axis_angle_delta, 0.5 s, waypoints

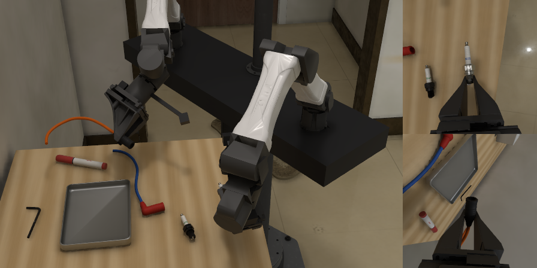R 517 117 134, 88 7 -47, 44 29 85, 18. L 411 374 51, -16 -35 -92, -92 38 2, 13. Camera 1035 1066 901, -51 -64 -58, -77 63 -2

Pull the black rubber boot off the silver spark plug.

right rotation: 0.65 -0.73 -0.19 0.1; gripper: 0.8
left position: 0.7 0.8 -3.6; rotation: -0.09 -0.34 -0.94 6.1; gripper: 0.3
